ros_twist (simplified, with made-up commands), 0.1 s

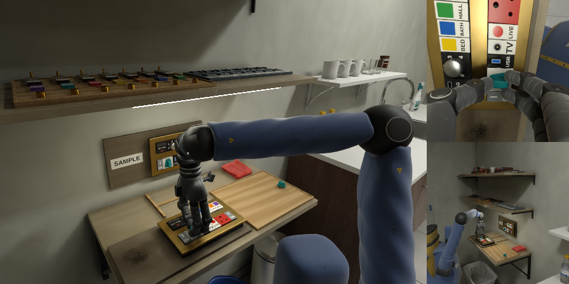R 413 175 72, -5 -3 -100, -89 -45 6, 13, tips 0 -18 175, 15 19 177, -15 16 177. Base. Camera -209 233 602, 91 -17 -38, -17 -98 2

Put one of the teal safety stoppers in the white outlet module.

twist: {linear: {x: 0.004, y: -0.014, z: 0.064}, angular: {x: -0.03, y: 0.00, z: -0.09}}
gripper: {position: 0.042}
thumb: {thumb_x: 0.000, thumb_y: -0.067, thumb_z: 0.002}
index: {index_x: 0.000, index_y: 0.058, index_z: 0.001}
middle: {middle_x: 0.000, middle_y: 0.060, middle_z: 0.000}
cmd_vel: {linear: {x: 0.000, y: 0.000}, angular: {z: 0.00}}
